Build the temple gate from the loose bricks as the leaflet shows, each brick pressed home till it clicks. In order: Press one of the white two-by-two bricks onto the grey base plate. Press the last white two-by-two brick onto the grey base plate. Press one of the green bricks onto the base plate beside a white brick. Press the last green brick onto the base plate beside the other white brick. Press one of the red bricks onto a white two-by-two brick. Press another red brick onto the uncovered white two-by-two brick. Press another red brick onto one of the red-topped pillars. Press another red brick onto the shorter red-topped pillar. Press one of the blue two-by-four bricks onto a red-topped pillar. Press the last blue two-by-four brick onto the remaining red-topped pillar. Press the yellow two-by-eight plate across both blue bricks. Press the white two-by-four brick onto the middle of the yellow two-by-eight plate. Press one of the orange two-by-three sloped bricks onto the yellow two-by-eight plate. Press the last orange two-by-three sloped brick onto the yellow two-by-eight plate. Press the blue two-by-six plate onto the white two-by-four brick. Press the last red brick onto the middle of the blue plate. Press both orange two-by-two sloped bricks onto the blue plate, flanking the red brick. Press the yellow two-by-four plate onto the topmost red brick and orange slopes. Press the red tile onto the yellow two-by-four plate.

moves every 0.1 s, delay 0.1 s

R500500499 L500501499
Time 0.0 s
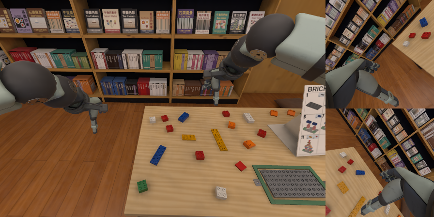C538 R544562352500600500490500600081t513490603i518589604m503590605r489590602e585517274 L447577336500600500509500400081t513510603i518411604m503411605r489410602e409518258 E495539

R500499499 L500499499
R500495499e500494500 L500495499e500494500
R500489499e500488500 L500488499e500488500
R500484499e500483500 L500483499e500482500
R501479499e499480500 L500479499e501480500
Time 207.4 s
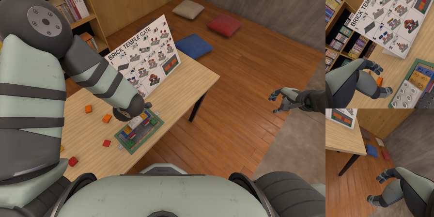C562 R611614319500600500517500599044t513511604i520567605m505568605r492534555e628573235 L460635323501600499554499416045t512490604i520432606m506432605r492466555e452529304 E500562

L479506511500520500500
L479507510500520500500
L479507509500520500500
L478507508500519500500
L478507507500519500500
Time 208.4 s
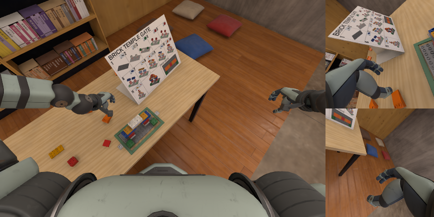C562 R611614319500600500517500599044t513511604i520567605m505568605r492534555e628573235 L438641333499600499484499401045t512490604i520432606m506432605r492466555e396538285 E500562

L477506504500520499500
L477507504500520500500
L477507504500520500500
L477507503500520500500e493509493
L477507503501520500500
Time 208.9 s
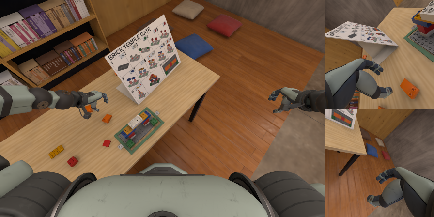C562 R611614319500600500517500599044t513511604i520567605m505568605r492534555e628573235 L425644336500600499449499414045t512490604i520432606m506432605r492466555e387544276 E500562

L477507503500519500500
L477507503500519500500
L478507504500519500500
L477507503500519500500
L477507503500519500500
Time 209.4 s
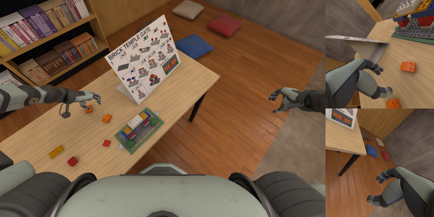C562 R611614319500600500517500599044t513511604i520567605m505568605r492534555e628573235 L413648338499600500422499438045t512490604i520432606m506432605r492466555e387547277 E500562

L475509503500519500500
L474510504500518500500
L477511504500512500500
L482511503
L490508501
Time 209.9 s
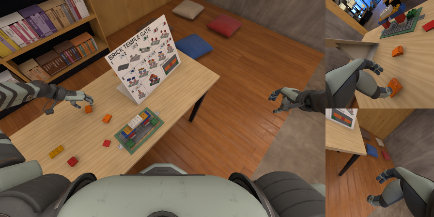C562 R611614319500600500517500599044t513511604i520567605m505568605r492534555e628573235 L400652340499600500407499463045t512490604i520432606m506432605r492466555e390555283 E500562

hold
hold
L500500499
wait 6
L501500500
hold
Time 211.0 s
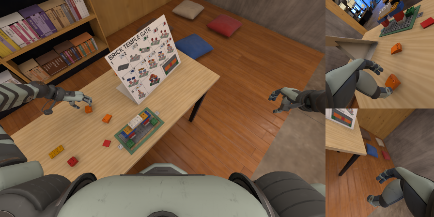C562 R611614319500600500517500599044t513511604i520567605m505568605r492534555e628573235 L399653341499600500407499462045t512490604i520432606m506432605r492466555e390558284 E500562

hold
L500501499
L500502499500501500500
L500509499
L500516499500501500500
L499521499500501499500
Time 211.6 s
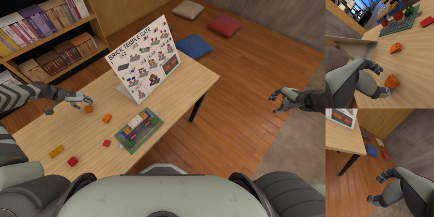C562 R611614319500600500517500599044t513511604i520567605m505568605r492534555e628573235 L399656341499600500407499463045t512490604i520432606m506432605r492466555e390559285 E500562

L500521500501501499500
L500518499
L500512499
L500507499
hold
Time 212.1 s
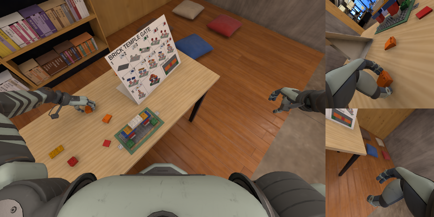C562 R611614319500600500517500599044t513511604i520567605m505568605r492534555e628573235 L399664341500600500407500464045t512490604i520432606m506432605r492466555e391567286 E500562

hold
L500500500
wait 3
Lt500496501i500504500m500503501
Lt500492501i500507500m500507501
Lt500489500i500510500m500510500
Lt500488500i500511500m500511500
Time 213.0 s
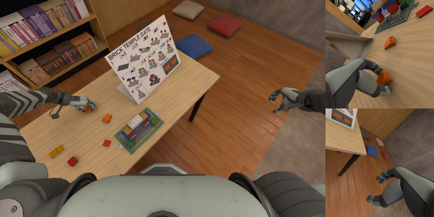C562 R611614319500600500517500599044t513511604i520567605m505568605r492534555e628573235 L399665341500600500407500464036t512485605i520437606m506436606r492466555e391568286 E500562

Lt500495500i500506500m500506500
Lt501495499i499503499m500502499
Lt502485496i499506498m499506497r500500499
Lt503475491i498511496m499510495r500500497
Lt503474491i499513496m499512495
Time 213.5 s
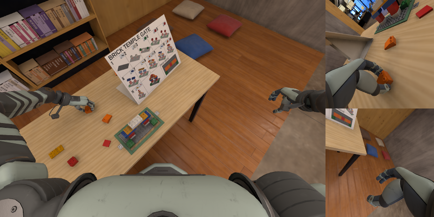C562 R611614319500600500517500599044t513511604i520567605m505568605r492534555e628573235 L399665341500600500407500464027t512481605i520441606m505441605r492466555e391568286 E500562

Lt503473491i498515496m500513495
Lt502474491r500500498
Lr500500498
Li499514496r500500498
L501496499
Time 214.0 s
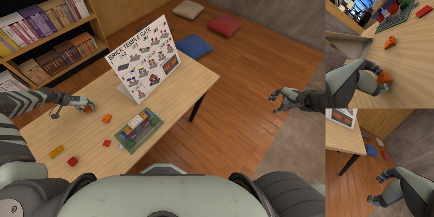C562 R611614319500600500517500599044t513511604i520567605m505568605r492534555e628573235 L399665341500600500407500464026t512480604i519442606m506442605r492466551e391568286 E500562

L502487499r500500498
L510479499500498500500
L524474499500494500500
L534476498500490500500t503474491r500499499e497466491
L538482497499486500500e496474489
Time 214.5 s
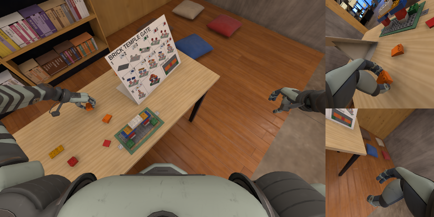C562 R611614319500600500517500599044t513511604i520567605m505568605r492534555e628573235 L406655341500600501409500459026t512480604i521442606m506442605r492466549e391558285 E500562

L539486497499483500500
L539487498500481500500
L539488499500481500500r500499499
L539488499500482500500
L539488498501482500500
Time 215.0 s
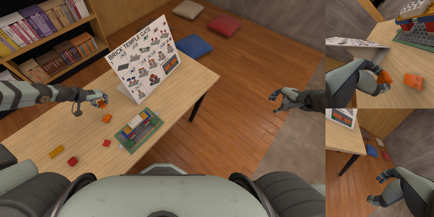C562 R611614319500600500517500599044t513511604i520567605m505568605r492534555e628573235 L427647340500600500427500431026t512480604i521442606m506442605r492465548e390547281 E500562

L539489498501481500500
L539489498500482500500
L539488498500482500500
L539488499500481500500e525489521
L539488499500481500500
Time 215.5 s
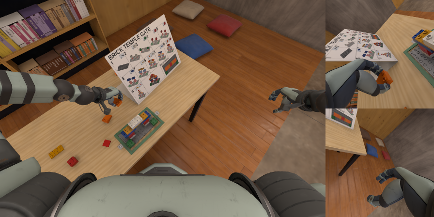C562 R611614319500600500517500599044t513511604i520567605m505568605r492534555e628573235 L448641339500600500455500411026t512480604i521442606m506442605r492464547e397541287 E500562

L539489498500482500500
L539488498500482500500
L539488498501482500500
L539488499501482500500
L534489499500486500500
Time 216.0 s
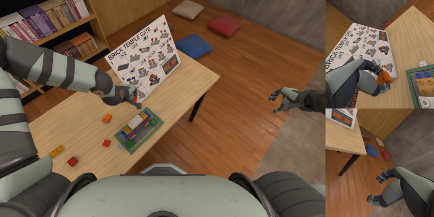C562 R611614319500600500517500599044t513511604i520567605m505568605r492534555e628573235 L469634338500600500486500401026t512480604i521442606m506442605r492464547e420533300 E500562

L526492499500492500500
L515496499500496500500t504474491r500499500
L505499499
L500500499
hold
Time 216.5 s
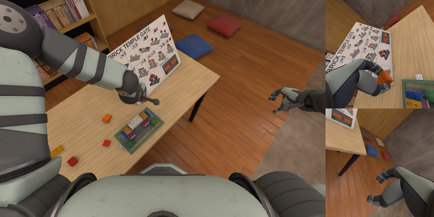C562 R611614319500600500517500599044t513511604i520567605m505568605r492534555e628573235 L479631338500600500498500400026t513480604i521442606m506442605r492464547e439529304 E500562

hold
B500499503
B499494510
B498487522
B498481534
B498475544
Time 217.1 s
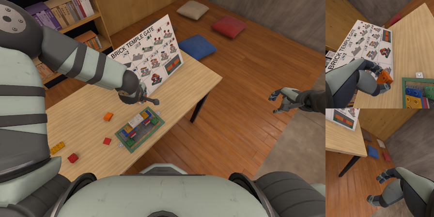C562 R611614319500600500517500599044t513511604i520567605m505568605r492534555e627573233 L479631338500600500498500400026t513480604i521442606m506442605r492463547e439529305 E500562

B498470553
B497465562
B497461569
B497458574
B497457577
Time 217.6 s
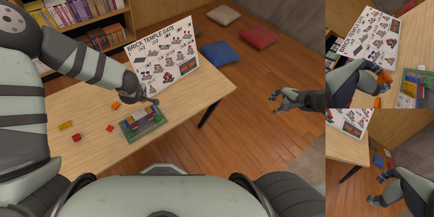C562 R611614319500600500517500599044t513511604i520567605m505568605r492534555e626573232 L479631338500600500497500400026t513480604i521442606m506442605r492463547e439529306 E500562

B497456578
B498455578
B498456576
B497459573
B497463567
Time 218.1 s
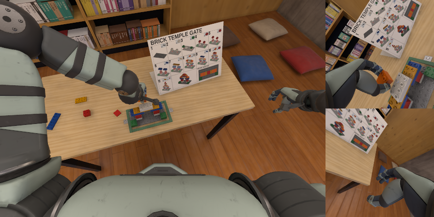C562 R611614319499600500517500599044t513511604i520567605m505568605r492534555e626573232 L479631338500600500497500400026t513480604i521442606m506442605r492463547e438529306 E500562

B498467560
B498471551
B498476542
B498483531
B499489519
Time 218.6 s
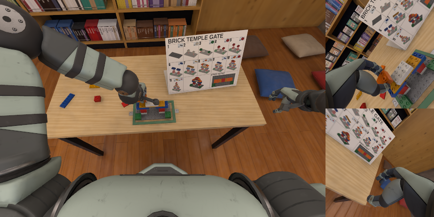C562 R611614319499600500517500599044t513511604i520567605m505568605r492534555e627573234 L479631338500600500498500400026t513480604i521442606m506442605r492463547e438529304 E500562

B499496508
hold
hold
hold
hold
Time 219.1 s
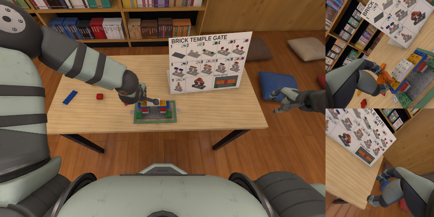C562 R611614319500600500517500599044t513511604i520567605m505568605r492534555e628573235 L479631338500600500497500400026t513480604i521442606m506442605r492463547e439529304 E500562

L499504502500499500500
L497507504500498500500
L498510503
L499510501
L499507500
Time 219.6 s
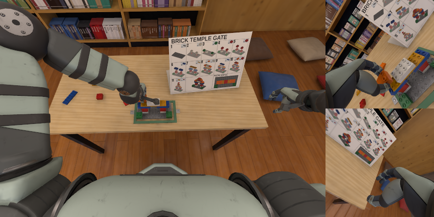C562 R611614319500600500517500599044t513511604i520567605m505568605r492534555e628573235 L479634339500600500499500400026t513480604i521442606m506442605r492463547e439531305 E500562

L499502500501500500500
hold
hold
hold
L497506497501497499500t504471489i497516495m499514495
L496511496501495498500t504470488
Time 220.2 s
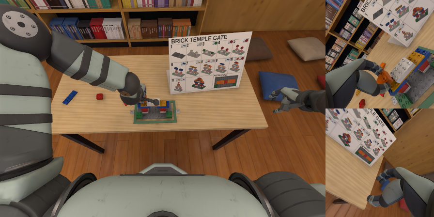C562 R611614319500600500517500599044t513511604i520567605m505568605r492534555e628573235 L479635340499600500499500400026t513480604i521442606m506442605r492463547e440532305 E500562

L497514497
L499514499i498517494
L501510499
L502505500
L501503500
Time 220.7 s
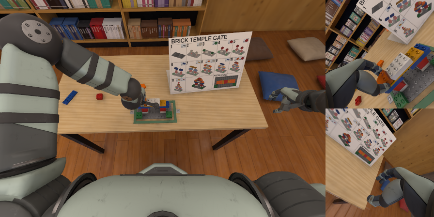C562 R611614319500600500517500599044t513511604i520567605m505568605r492534555e628573235 L478641339501600501504501400026t513480604i519442605m506442605r492463547e441537307 E500562

L500503499
L499502498
L499502497
L499502499500499500500
L499501501
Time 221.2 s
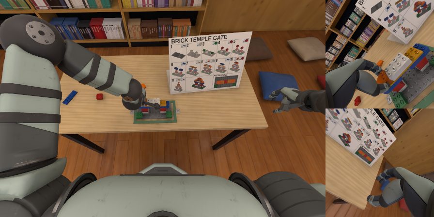C562 R611614319500600500517500599044t513511604i520567605m505568605r492534555e628573235 L478642339501600501504501400026t513480604i519442605m506442605r492463547e442538308 E500562

L499501499
L499501497t503470489i499516495
L499501499
L499502503
L499502502
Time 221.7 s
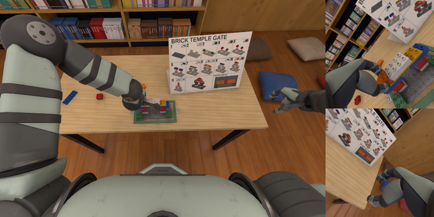C562 R611614319500600500517500599044t513511604i520567605m505568605r492534555e628573235 L478642339501600501504501400026t513480604i520442605m506442605r492463547e442538308 E500562

L499502498
L499503497
L499504498
L499506498
L499507498
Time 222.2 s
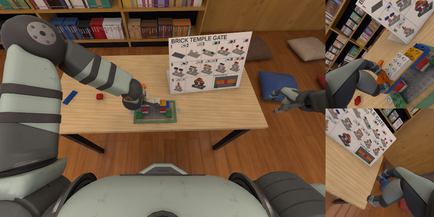C562 R611614319500600500517500599044t513511604i520567605m505568605r492534555e628573235 L478642339501600502505502400026t513480604i520442605m506442605r492463547e442538308 E500562

L499508498
L499509498
L499509498
L499509498
L499510498
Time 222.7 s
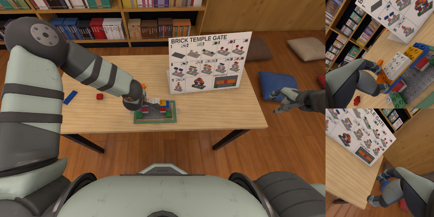C561 R611614319500600500517500599044t513511604i520567605m505568605r492534555e628573235 L478643340501600502505502400025t513480604i520442605m506442605r492463547e442539309 E500562

L499509498
L499507498
L499505498
L499504498
hold
L499505498
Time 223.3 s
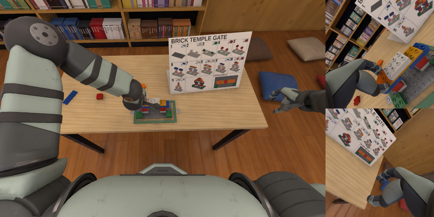C562 R611614319500600500517500599044t513511604i520567605m505568605r492534555e628573235 L478643340501600502505502400025t513480604i520442605m506442605r492463547e442539308 E500562

hold
Lt502477493i498512497m499511496
L499504498t501492498i499504499m500504499
L499503498t500501500i500499500m500499500
hold
L499502498t500501500
Li500499500m500499500
L500497499t500502500i500497500m500497500
L500488500t500507500i500493500m500493500r500501502
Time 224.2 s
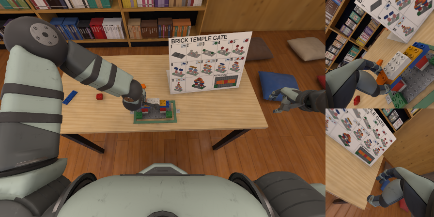C562 R611614319500600500517500599044t513511604i520567605m505568605r492534555e628573235 L478643339501600501505501400030t513482604i520440605m506440605r492463547e442539308 E500562

L499479503t500508500i500492500m499492500r500501504
L495477516500495500500t500506500i500495500m499495500r500501504
L491482531500490500500t500502500r500501505e495493496
L489499541500486500500r500501504e501511505
L488517545499485500500r500501504e509524511
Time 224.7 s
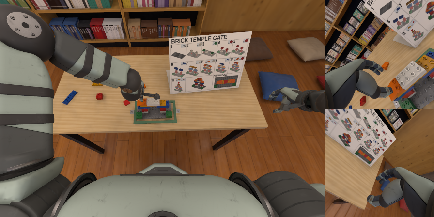C561 R611614319500600500517500599044t513511604i520567605m505568605r492534555e628573235 L476634346501600501512501401045t512490604i520432606m505432605r492465552e440533306 E500562

L487527547499484500500e516532513
L488528547500484500500e519536512
L488528544501485501500e522541511
L489527540501487501500
L492523529500491500500
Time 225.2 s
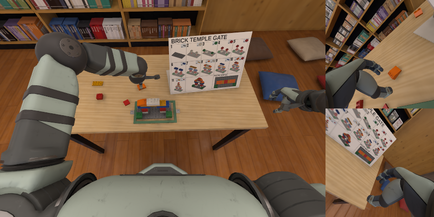C562 R611614319500600500517500599044t513511604i520567605m505568605r492534555e628573235 L470646371500600500540500408045t512489604i520432606m505432605r492466555e448550311 E500562

L495518518
L497510508501499500500
L498504502
hold
hold
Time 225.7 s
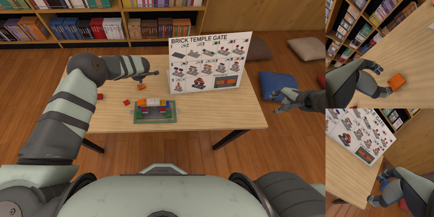C562 R611614319500600500517500599044t513511604i520567605m505568605r492534555e628573235 L468654380500600500547499412045t512489604i520432606m505432605r492466555e454562313 E500562

hold
L500508498
L501516496501501500500
L501522495
L501523496500501501500
L500519498
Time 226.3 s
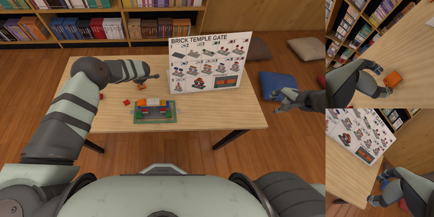C562 R611614319500600500517500599044t513511604i520567605m505568605r492534555e628573235 L469659379500600500546500411045t512489604i520432606m505432605r492466555e454566313 E500562

L499513499
L499507499
hold
hold
hold
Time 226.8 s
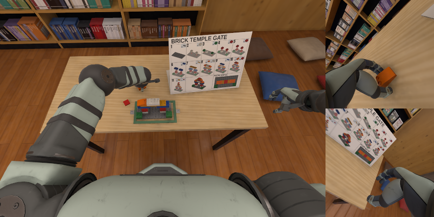C562 R611614319500600500517500599044t513511604i520567605m505568605r492534555e628573235 L469665379500600500546500411045t512489604i520432606m505432605r492466555e456571312 E500562

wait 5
Lt500496500i499504500m500504500
Lt500493500i499507500m500507500
Lt500490500i500510500m500510500
Lt500489500i500511500m500511500
Lt500490500i500506500m500506500
Lt500497499i500503499m500502499
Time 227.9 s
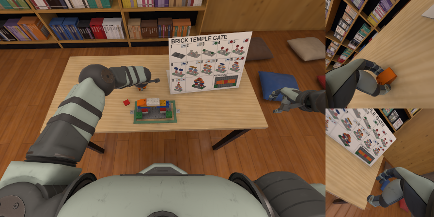C562 R611614319500600500517500599044t513511604i520567605m505568605r492534555e628573235 L469665379500600500546500411029t512482605i520441606m505441606r492466555e456571312 E500562

L499501499t501487496i499506498m500506497r500500498
Lt502478492i498511496m499511495
Lt503475491i498512496m499512495r500500497
Lt503474491i499514496m499513495
Lt503475492r500500498
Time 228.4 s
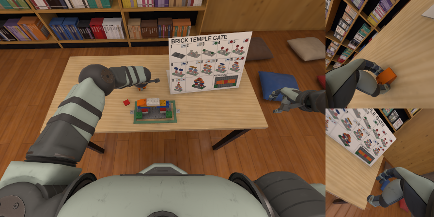C562 R611614319500600500517500599044t513511604i520567605m505568605r492534555e628573235 L469665379500600500546500411026t512481604i519442605m505442605r492466553e456571312 E500562

Lr500500498
Lr500500498
L500495499
L501485498r500500498
L507474491500502500500
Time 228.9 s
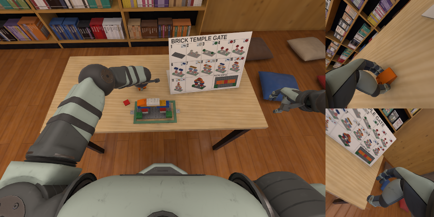C562 R611614319500600500517500599044t513511604i520567605m505568605r492534555e628573235 L469664379500600500546500411026t512481604i521443605m505442605r492466550e456570312 E500562

L516467481500505500500
L523466472500509499500r500499498
L528469466500512499500
L531471464500513500500
L532472463500513500500
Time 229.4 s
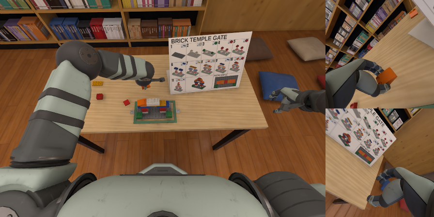C562 R611614319500600500517500599044t513511604i520567605m505568605r492534555e628573235 L478648368500600501535501406026t512481604i521443605m505442605r492465548e453551312 E500562

L532472463499513500500m500512496r499499499e503472492
L531472463499513500500
L531476464500513500500
L531482464500512500500
L525494471499509500500
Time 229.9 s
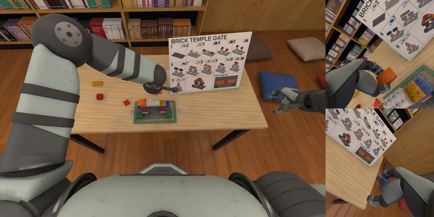C562 R611614319500600500517500599044t513511604i520567605m505568605r492534555e628573235 L496633349500600501511501401026t512481604i521443605m505442605r491464547e456536307 E500562

L514508483
L504513493500501500500
L500509498
hold
hold
